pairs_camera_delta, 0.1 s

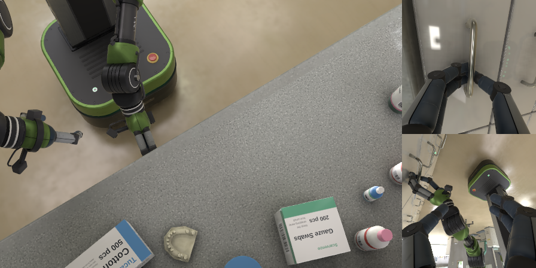R -319 -11 932, 13 -8 99, -95 -29 10, 74, tips 0 -46 145, 12 45 146, -12 45 147. L -121 78 1083, 36 93 -5, -10 9 99, 0, tips 0 3 143, 12 -3 145, -12 -1 143. Camera 1102, 0 -33 -94

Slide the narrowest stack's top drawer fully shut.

R: position x=+0 y=+0 z=+0 grip=+1 thumb thumb_x=+0 thumb_y=+1 thumb_z=+0 index index_x=+0 index_y=+0 index_z=+0 middle middle_x=+0 middle_y=+1 middle_z=+0 | L: position x=+1 y=+2 z=-1 rotation rx=+0.0 ry=-0.1 rz=+0.0 thumb thumb_x=+0 thumb_y=-11 thumb_z=-7 index index_x=+0 index_y=+8 index_z=-4 middle middle_x=+0 middle_y=+6 middle_z=-2
